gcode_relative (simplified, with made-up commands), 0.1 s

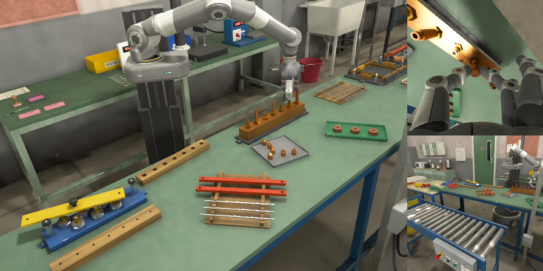R 109 662 122, -1 4 -100, -94 33 2, 13, tips 0 -19 175, 30 94 176, 0 17 177, -30 95 176. Base. Camera 1590 191 801, -87 2 -50, 7 99 -9

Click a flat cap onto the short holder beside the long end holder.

G91 G1 X0.0 Y-0.9 Z-4.0 A0.0 B0.0 C0.0 S0.1
